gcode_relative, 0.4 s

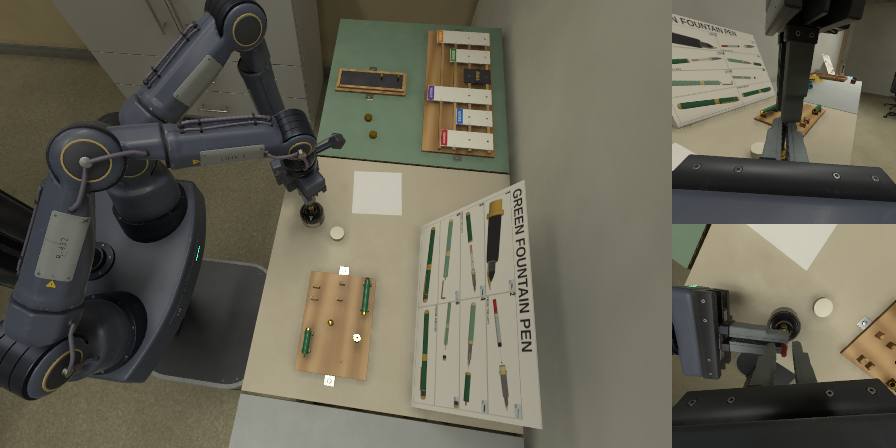R 420 217 131, 0 0 -100, 68 -73 0, 20. L 419 224 103, 50 -86 0, -86 -50 0, 5. Base. Camera 575 -185 895, -9 40 -91, 99 14 -4

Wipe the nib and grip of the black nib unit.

T1 G91 G1 X-0.5 Y-3.9 Z23.9 A0.1 B-0.4 C2.0 S19.7
T2 G91 G1 X0.4 Y-0.2 Z2.1 A0.0 B0.0 C0.0 S0.4
